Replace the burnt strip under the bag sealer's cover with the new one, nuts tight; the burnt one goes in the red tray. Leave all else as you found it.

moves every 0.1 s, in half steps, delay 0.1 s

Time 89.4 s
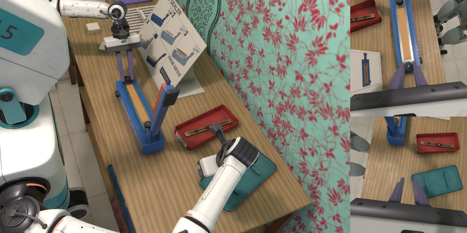C550 R546719382487593535593500537029e511667298 L475734491515593466408500461026e390675511

L500506500500498498500
hold
L500508500500500500500
L500506500
L500506500500500502500
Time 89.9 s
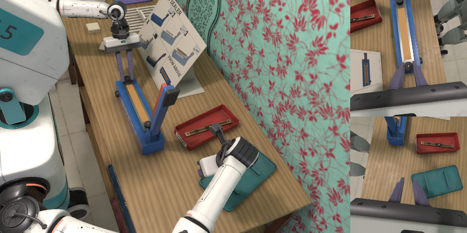C550 R546719381487593535593500537029e511666298 L475734491515593466408501460026e390675511

hold
hold
L500500500500500500500
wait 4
L500500500500516500500
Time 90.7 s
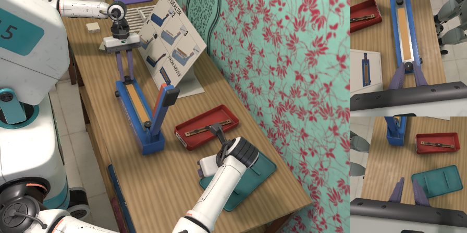C550 R546719381487593535593500536029e511667298 L475734491515593466408500460026e390675511

L500500500500532502500
L500500500500536502500
L500500500500532500510
L500500500500520500505
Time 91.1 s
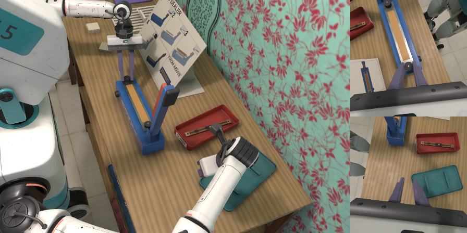C550 R546719381487593535593500536029e511666298 L475734491507593464402500481026e395675511

hold
hold
hold
hold
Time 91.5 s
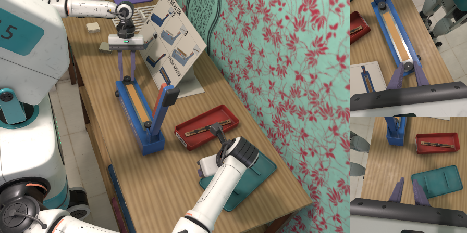C550 R546719382487593535593500537029e511666298 L475734491505593463401500487031e397674511

hold
L494502500
L490502495
L494500479
L499500466
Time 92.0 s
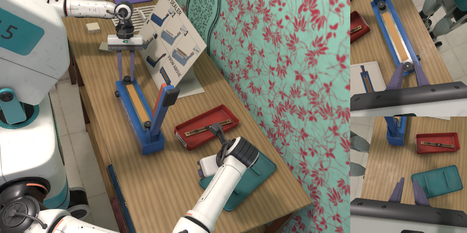C550 R546719382487593535593500536029e511667298 L474734491506593464401501487032e396675511

L508500473498498502500
L516500495
L511502537500498500500
L495502566500496500500
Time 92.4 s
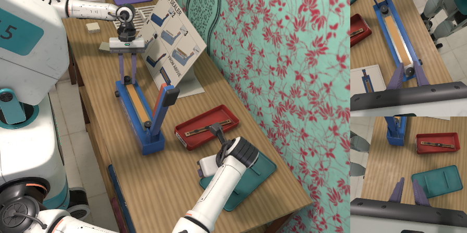C550 R546719381487593535593500537029e511666298 L476734487505593463401499486033e398674511

L488500553
L483500513502496498500
L491500463
L507498436500498500500e498494500
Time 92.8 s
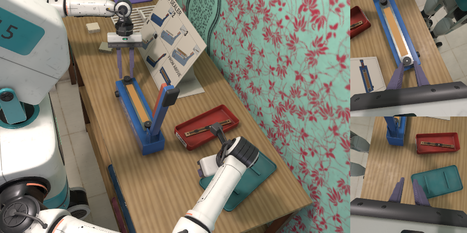C550 R546719382487593535593500536029e511667298 L474734494507593464402500482032e395675511

L514498451e514492499
L517500487500498502500e518494499
L507500535e508496499
L493500564498498500500
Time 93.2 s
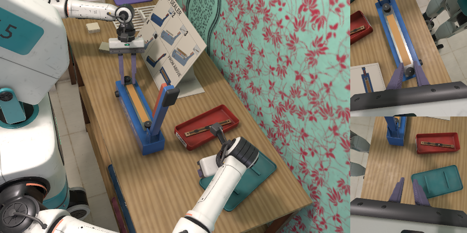C550 R546719381487593535593500537029e511666298 L476734487506593464402499481032e397674511

L486500551500496498500
L483500513
L493500465502498498500
L509500437500498500500
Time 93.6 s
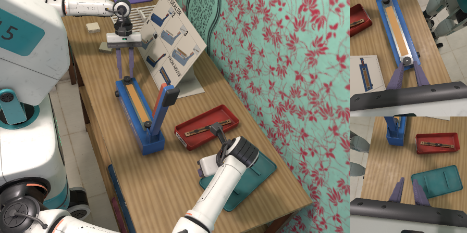C550 R546719382487593535593500536029e511667298 L474734494508593464402500479032e394675511

L516500451498498502500
L517500487
L507500537500498500500
L491502563500498500500
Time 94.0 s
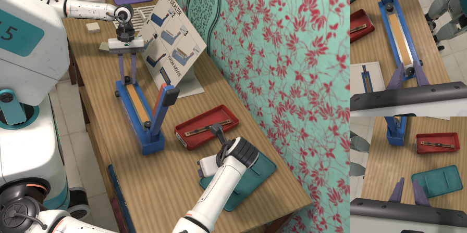C550 R546719381487593535593500537029e511667298 L477734488508593463403499478033e396674511

L484500551500496498500
L483500513
L495500463502498498500
L511500437
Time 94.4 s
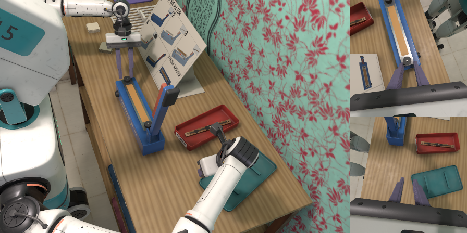C550 R546719382487593535593500536029e511667298 L473735494509593464403500475032e393675511

L518500451500498502500
L519500490
L505500537498498500500e504496500
L487500563e486498501
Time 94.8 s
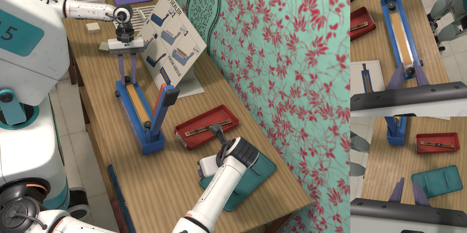C550 R546719381487593535593500537029e511667298 L477734488509593464403499474033e396675511

L482500551500496498500
L483500511
L495500463502498500500
L513500437500498500500
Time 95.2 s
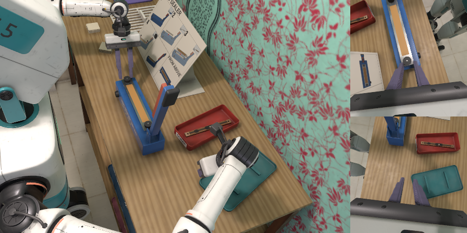C550 R546719382487593535593500537029e511666298 L473735494511593465404500471032e392675511

L520500451498498502500
L519500490
L503500536500498500500
L485500563500498500500
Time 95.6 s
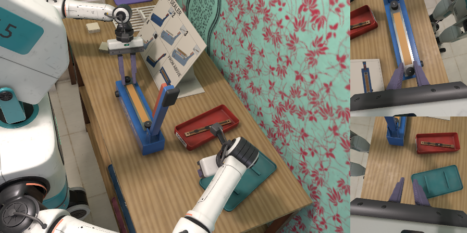C550 R546719381487593535593500536029e511666298 L477735488510593464405499470033e395675511

L480500549500496498500
L481500510
L497500466502498500500
L515500437
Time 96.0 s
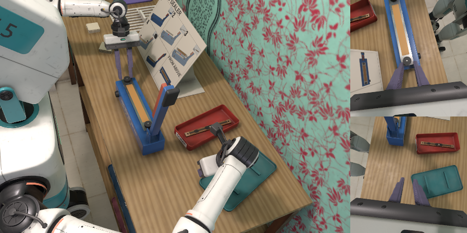C550 R546719382487593535593500537029e511666298 L473735495512593465406500467032e390676511

L522500450500500500500e520492500
L521500488498498500500e518492499
L503500534e500500500
L483502563500498500500e484500499
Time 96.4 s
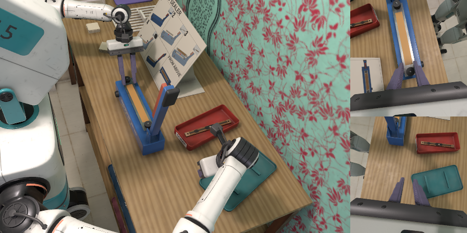C550 R546719381487593535593500536029e511666298 L477735487512593465406499466033e394675511

L475502554502496498500e474504500
L481500514502496498500
L499500466
L519500439502498500500
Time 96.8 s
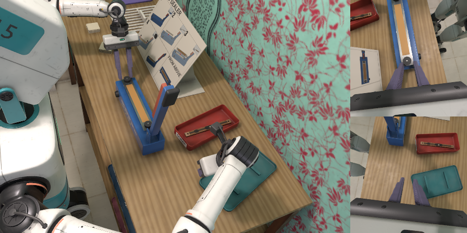C550 R546719382487593535593500537029e511666298 L473735494514593465407501463032e389676511

L524500450498500502500
L521502486496500502500
L508502519
L493500532500498500500
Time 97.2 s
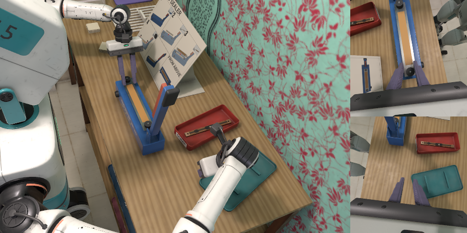C550 R546719381487593535593500536029e511666298 L477735487513593465407499462033e393675511

L490500529502496498500
L491500515502496498500
hold
L498500498
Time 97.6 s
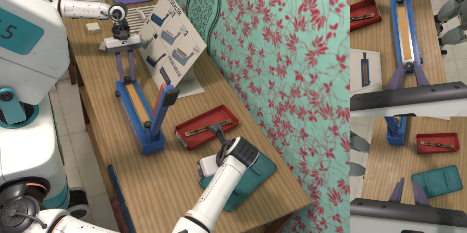C550 R546719382487593535593500537029e511666298 L475735491515593466408500460031e391676511

hold
hold
L500500502500500500469
hold
L498500500
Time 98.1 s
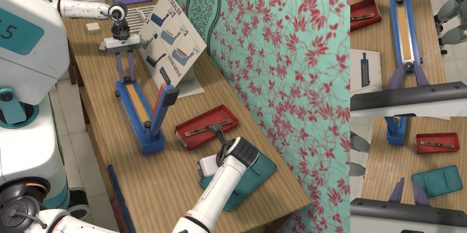C550 R546719381487593535593500536029e511666298 L475735491515593466408500460031e390676511

L498500500500504500500
L500500500500516500500
L500498500500530500500
L500498500500536500500
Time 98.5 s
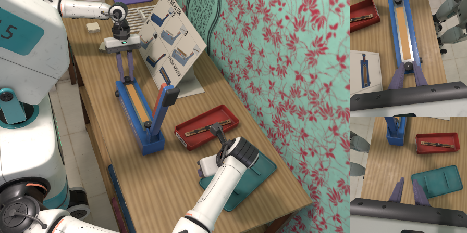C550 R546719381487593535593500536029e511666298 L475735491513593465406500465027e391676511

L498498500500538500500
L498498500500538500500e528492498
L500498498500540500500
L498500498500540500500
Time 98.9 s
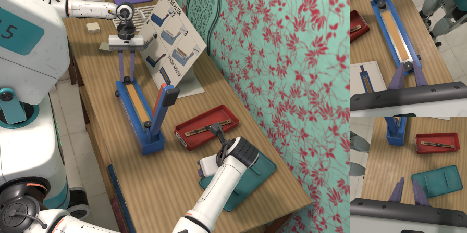C550 R546719382487593535593500536029e511666298 L475735491503593463400500490027e398675511

L498500500500536500500
L500500500500522500500
hold
hold
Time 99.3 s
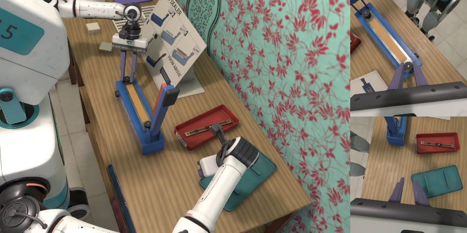C550 R546719382487593535593500536029e511666298 L475735491494593463401500515027e404674511

L500500500500500500512
hold
hold
hold
L500496500
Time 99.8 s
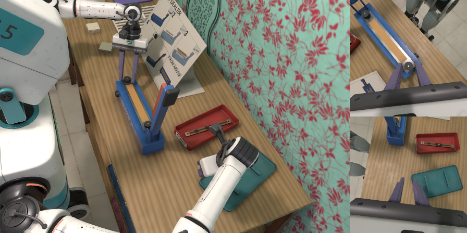C550 R546719381487593535593500537029e511666298 L475735491494593463401500515039e404674511

L500482500
L498464500
L494442498
L487426491500500500522e492472497
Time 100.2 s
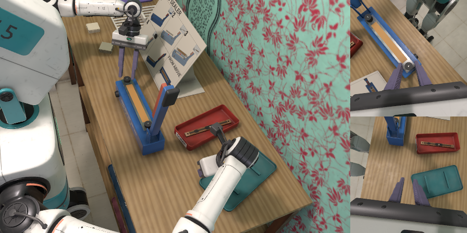C550 R546719382487593535593500536029e511666298 L474729491494593463401500515039e404673510

L474422480
L464428473
L464442475500500500500
L470454479
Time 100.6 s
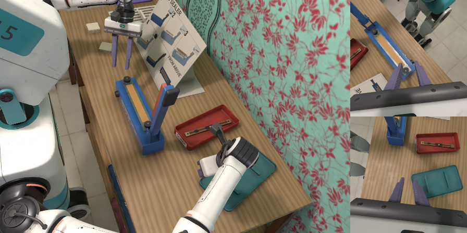C550 R546719381487593535593500536029e511667298 L468713487495593464401500515039e400668510

L481472486
L491486493
L496494498
hold
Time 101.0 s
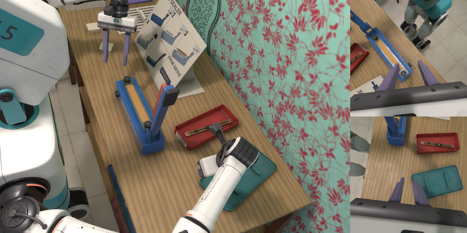C550 R546719381487593535593500536029e511667298 L465707484494593463401500515061e397668510

hold
hold
hold
hold
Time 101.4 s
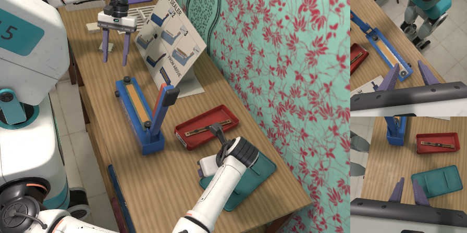C550 R546719382487593535593500537029e511667298 L465707484494593463401500515061e397667510

hold
hold
hold
hold
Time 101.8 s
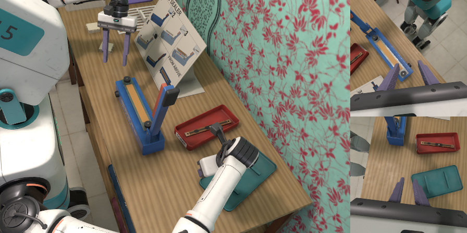C550 R546719381487593535593500537029e511667298 L465707484494593463401500515061e397667510

done
